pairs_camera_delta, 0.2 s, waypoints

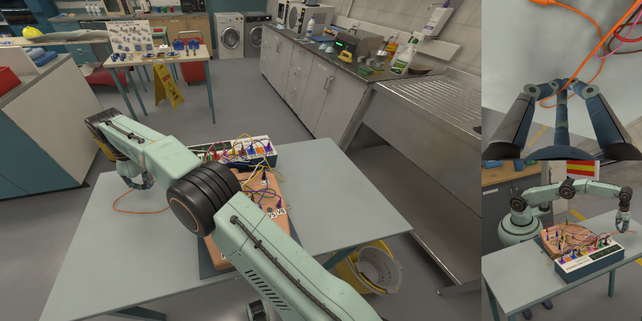R -339 87 640, 0 70 71, 23 69 -68, 0, tips 0 -5 147, 5 4 147, -6 4 147. Base. Head -13 46. Camera 587, 0 -70 -72

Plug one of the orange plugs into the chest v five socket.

position x=-13 y=-2 z=-3 rotation rx=+0.0 ry=+0.2 rz=+0.3 grip=+13 thumb thumb_x=+0 thumb_y=+15 thumb_z=-9 index index_x=-21 index_y=-13 index_z=-15 middle middle_x=+20 middle_y=-12 middle_z=-14 | base forward=+0 left=+0 turn_left=+0.0 | head pan=+0.1 tilt=+0.0
